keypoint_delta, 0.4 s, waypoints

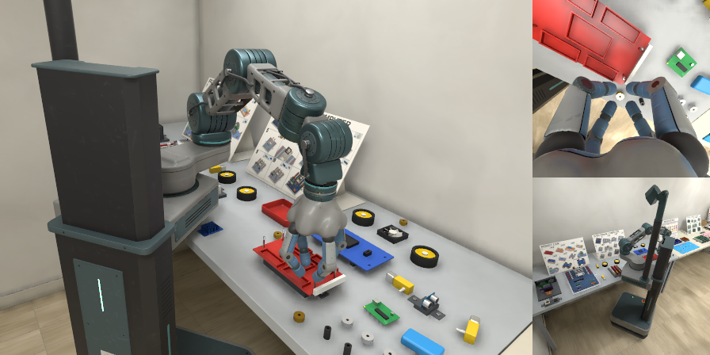R 113 458 651, 1 100 3, 37 2 -93, 30, tips 0 -24 157, 24 0 158, 0 24 157, -24 0 157. Base. Camera 558, 2 39 92, 100 -5 0

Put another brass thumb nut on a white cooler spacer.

R482502462498500502502500494t500501500i500500500m500500500r500500500 B500500500
